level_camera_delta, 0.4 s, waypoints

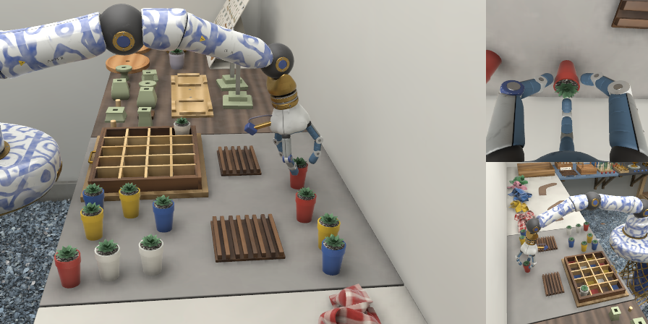R 142 575 1185, 25 97 4, 34 -13 93, 50, tips 0 -33 147, 28 16 146, -29 16 147. Base. Camera 639, 1 44 90, 100 -2 0

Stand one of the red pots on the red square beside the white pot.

R499508500500500500499t500500500i500500500m501500500 B500500500
